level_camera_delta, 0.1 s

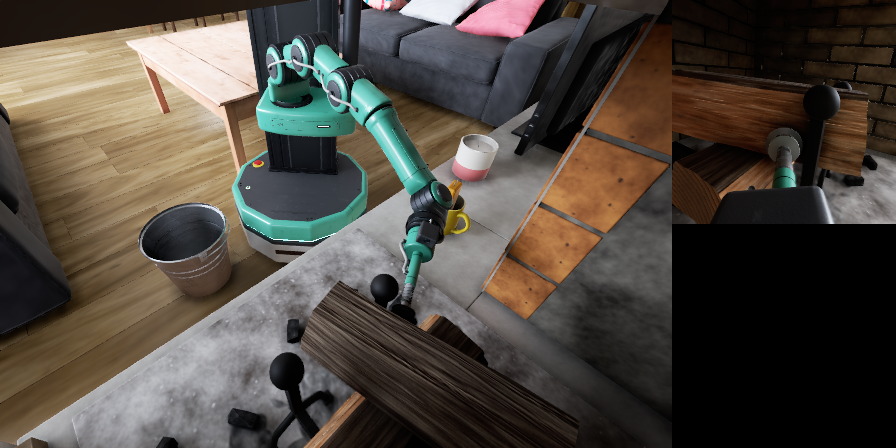R 104 425 226, -35 4 -93, -92 -18 34, 0. Camera 1024, 1 71 71, 100 -2 0

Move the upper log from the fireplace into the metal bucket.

R493500490500499500500
